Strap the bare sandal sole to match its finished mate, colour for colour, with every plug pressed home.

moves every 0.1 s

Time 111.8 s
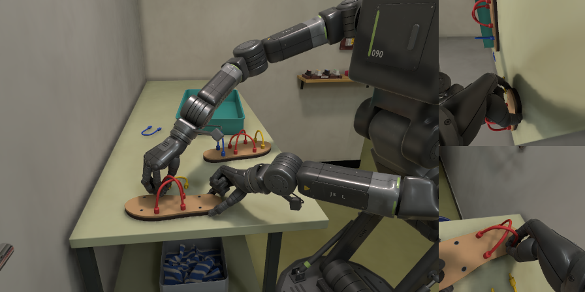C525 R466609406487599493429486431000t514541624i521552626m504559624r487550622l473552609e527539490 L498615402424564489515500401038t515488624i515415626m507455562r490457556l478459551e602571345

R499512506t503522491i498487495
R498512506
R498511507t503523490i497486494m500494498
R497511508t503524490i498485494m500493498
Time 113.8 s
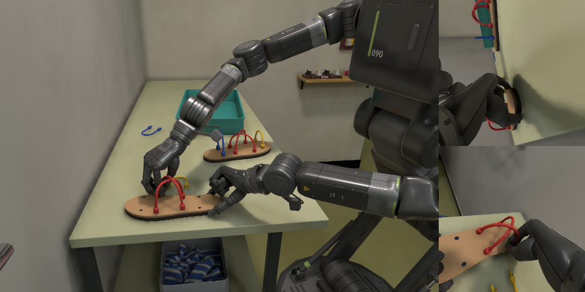C525 R466610408488599493429487431000t514545623i522549625m503562626r487550622l473552609e527539491 L498615402424564489515500401038t514488624i515415626m507455562r490457556l478459551e602571345

R499504502t504521489i498489494m501491496r500502500l499502500 L501499501t501492500i501509500
R500502501t502503497i499503499m501498498r500510500l499508500 Lt500501500i500499500
R500500500500500500500t501485501i498515501m500504499r500514500l499517500
R501498499t501481502i499517501m500505500r501511500l500513500 Lt500501500i500498500
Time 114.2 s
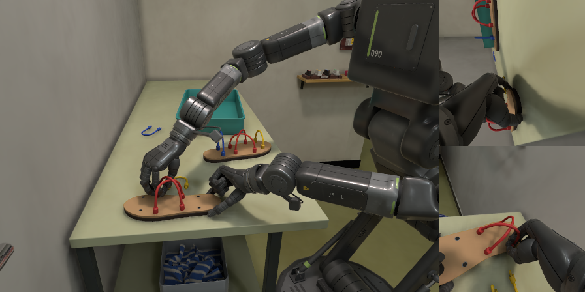C525 R466610407488599494429487431006t515539623i521553623m503565625r487561622l472564610e527539491 L498615402424564489515500401041t514490624i514413626m507455562r490457556l478459551e602571345

R502496499t500481502i499518501m500504500r500508500l500508500 L502498500t500501500i500499500
R502494499t500486501i499519501m501503500r500506500l501504500 Lt500503500i500497500
R501490499t500495500i498515501 L501497500t500511500i500491500m500501505r500502503l500501501
R501483499t500501500i498513501m502494498 L503496500i500492500m500502507r500501503l500502505
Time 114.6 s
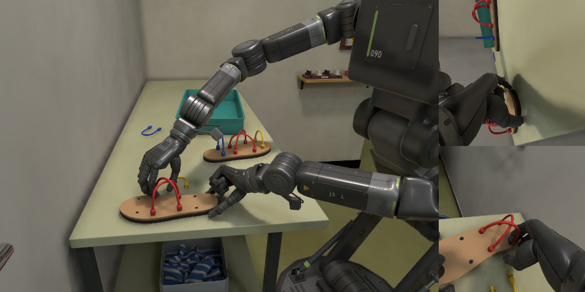C525 R466608407488599494429487431033t515524624i521569624m503575627r488568622l473570609e527539492 L498615402424564489515500401052t514497625i514406626m507456565r490458558l478459552e603571345

R501475500i499511502m502491498 L506493501t501507500i501497500m500501509r500502506l501502505
R501465500i500502501 L514490502r500501505l500500502
R501458501i501494500m500499500 L522487504m500500504r500500504l501501503
R501455500i501492500e493476508 L532483505r500500502
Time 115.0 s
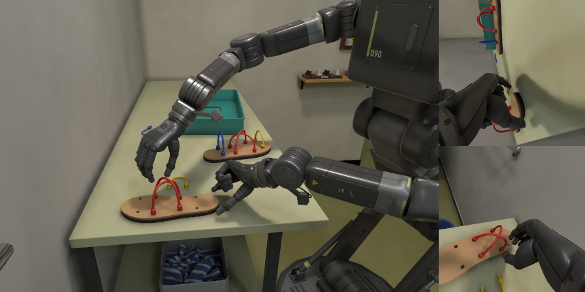C525 R466595407488599494429487431029t515526624i521572625m505567625r488568622l473570609e525534495 L504611403424564489515500401056t515502625i515405626m507457573r490459564l479461557e606572344

R501459501 L537479505m500500502r500500502
R502469500i500497500 L537474505l500500501
R501479500 L533470504r500500502
R501489500 L526464504l500499501
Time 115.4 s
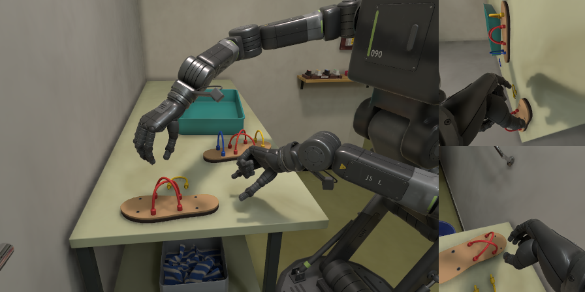C525 R466585407488599494428487431027t515526624i521568625m505568625r488568622l473570609e523527497 L516603404424564489515500401056t515502625i515405626m507457574r490459565l479462559e616574340

L520460504
L513460503
L510464502
L507473501
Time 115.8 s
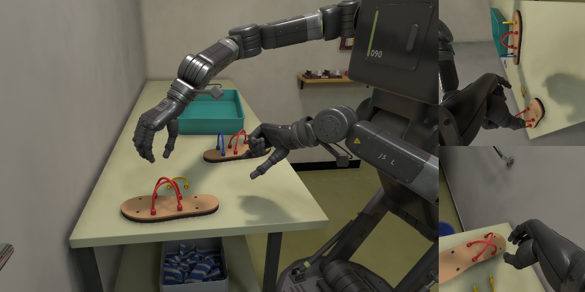C525 R466584407488599494429487431027t515526624i521568625m505568625r488568622l473570609e523526497 L522587406424564489515500401056t515502625i515405626m507457574r490459566l479461559e617572338

L505482501
L502491500
L501496500
hold
hold
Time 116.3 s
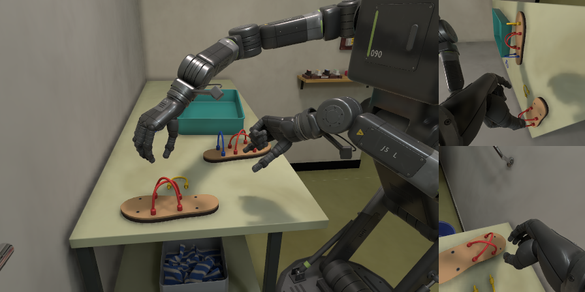C525 R466584407488599494429487431027t515526624i521568625m505568625r488568622l473570609e523526497 L523584405424564489515500401056t515502625i515405626m507457574r490459566l479461559e616571337

B500500496
B500500485
B500500468
B500500451
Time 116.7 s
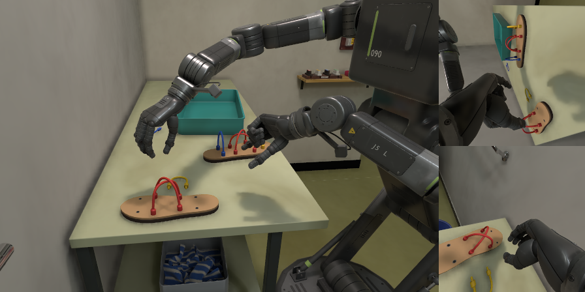C525 R465584413488599494426487434027t515526624i521568625m505568625r488568622l473570609e526526501 L521584409424564492511500401056t515502625i515405626m507457574r490459566l479461559e612571337

B500500438
B500500430
B500500428
B500500429
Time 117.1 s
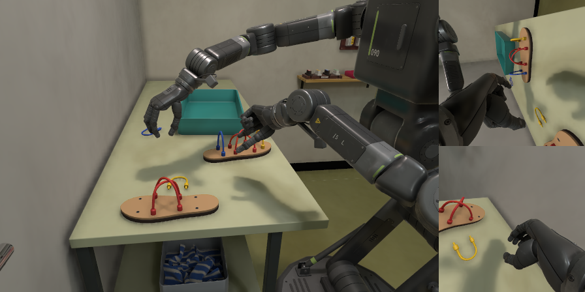C525 R463584448487599497414487452027t515526624i521568625m505568625r488568622l473570609e539526518 L517584432424564508489500401056t515502625i515405626m507457574r490459566l479461559e593571341

B500500437
B500500446
B500500461
B500500478
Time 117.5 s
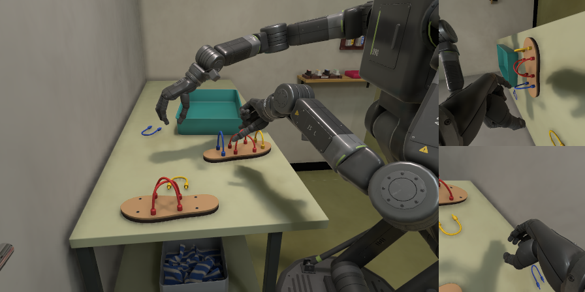C525 R466584470486599499408487464027t515526624i521568625m504568625r488568622l473570609e552526531 L517584447426564519476500403056t515502625i515405626m507457574r490459566l479461559e578571347

hold
hold
hold
hold
